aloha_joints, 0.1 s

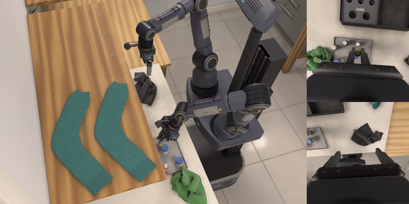R joints -14 11 8 87 -20 90 24, 410 -176 287, 0 0 -100, 0 -100 0, 110. L joints -26 10 -12 120 -38 37 39, 439 173 140, 40 0 -92, 0 -100 0, 17. Torso joints 462. Base. Camera 724 825 1466, -20 -54 -82, -95 30 3
[-0.452, 0.179, -0.204, 2.090, -0.665, 0.646, 0.676, 0.15, -0.241, 0.193, 0.147, 1.517, -0.351, 1.572, 0.412, 1.00, 0.462, 0.000, 0.000, 0.000]

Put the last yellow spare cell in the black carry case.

[-0.387, 0.275, -0.203, 1.958, -0.605, 0.633, 0.569, 0.00, -0.242, 0.192, 0.147, 1.518, -0.351, 1.573, 0.413, 1.00, 0.462, 0.000, 0.000, 0.000]
